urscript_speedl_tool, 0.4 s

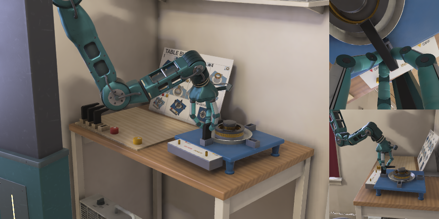R 145 517 1498, 13 99 -2, -36 2 -93, 11, tips 0 -10 150, 18 10 154, -9 5 150. Base. Camera 646, 0 29 96, 100 0 0

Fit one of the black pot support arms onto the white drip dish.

speedl(in_tool([-0.001, 0.000, 0.002, 0.00, 0.00, 0.00]), a=5)
rq_move(232)
set_thumb([0.000, -0.015, 0.005])
set_index([0.044, 0.025, 0.020])
set_middle([-0.019, 0.013, 0.009])
set_base([0.000, 0.000, 0.000])
